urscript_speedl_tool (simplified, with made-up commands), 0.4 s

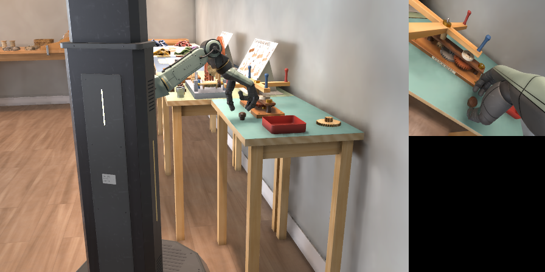R 141 361 1596, 0 100 0, 99 0 15, 44, tips 20 25 148, 31 88 149, 8 88 149, -13 48 80. Base. Camera 1216, 0 29 96, 100 1 0

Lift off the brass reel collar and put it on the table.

speedl(in_tool([0.000, 0.000, -0.003, 0.00, 0.00, 0.00]), a=5)
rq_move(144)
set_thumb([0.000, -0.023, 0.005])
set_index([-0.005, 0.027, 0.008])
set_middle([-0.002, -0.027, -0.010])
set_ring([0.000, 0.000, 0.000])
set_base([0.000, 0.000, 0.000])
